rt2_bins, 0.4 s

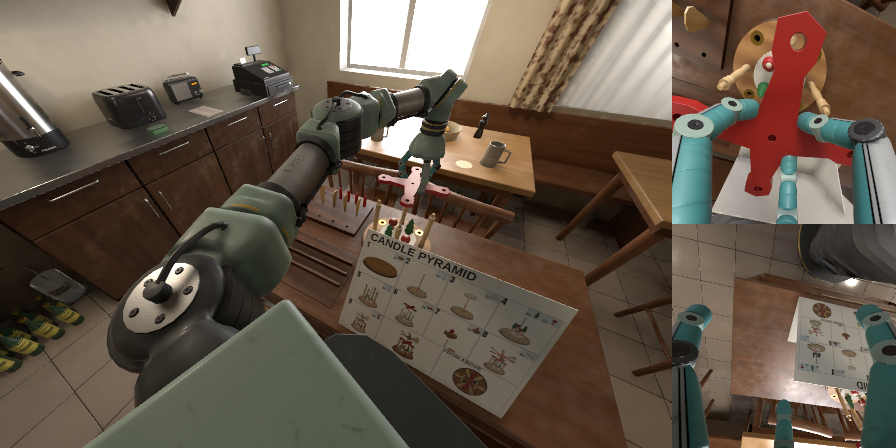R 402 -205 391, 0 0 -100, 0 100 0, 142, tips 0 -82 147, 71 41 147, -71 41 147. L 640 318 285, -2 0 -100, 94 -35 -2, 50, tips 0 23 143, 35 -14 146, -35 -13 146. Base. Head 48 44. Camera 82 61 668, 48 53 -70, 74 -67 0

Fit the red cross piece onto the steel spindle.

0 128 128 128 128 128 128 0 128 128 128 128 128 128 128 128 128 128 128 123 128 128 128 193 128 128 128 128 128 128 129 128 128 128 128 128 128 128
